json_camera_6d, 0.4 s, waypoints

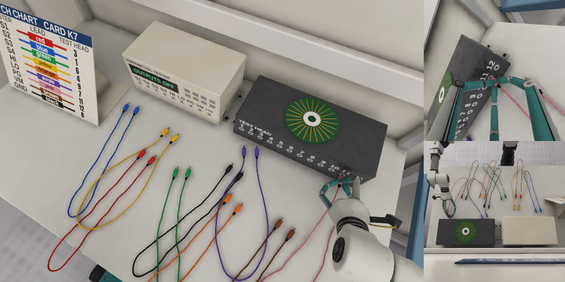R 374 119 683, 37 -32 87, -30 85 44, 5, tips 0 -4 196, 10 6 199, -10 6 198. Base. Camera 724, 0 -45 -89
{"arm": {"position": [0.374, 0.119, 0.683], "rotation": [0.881, 0.422, -0.215, -0.298, 0.847, 0.441], "gripper": 0.005, "thumb": [0.000, -0.004, 0.196], "index": [0.010, 0.006, 0.199], "middle": [-0.010, 0.006, 0.198]}, "base": [0.000, 0.000, 0.000]}

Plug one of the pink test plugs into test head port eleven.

{"arm": {"position": [0.377, 0.109, 0.687], "rotation": [0.881, 0.421, -0.214, -0.296, 0.845, 0.445], "gripper": 0.011, "thumb": [0.000, 0.002, 0.194], "index": [-0.016, -0.004, 0.188], "middle": [0.016, -0.006, 0.187]}, "base": [0.000, 0.000, 0.000]}
